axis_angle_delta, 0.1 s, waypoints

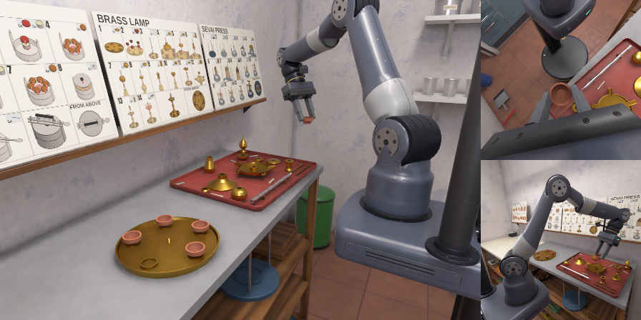R 392 -250 215, -45 23 -86, 47 88 0, 41. Base. Camera 1 829 427, 49 -81 -31, -85 -52 0

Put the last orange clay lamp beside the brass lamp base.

position: -1.1 4.8 3.0; rotation: -0.01 -0.62 0.78 1.5; gripper: 3.7
base: 0.0 -0.1 0.0
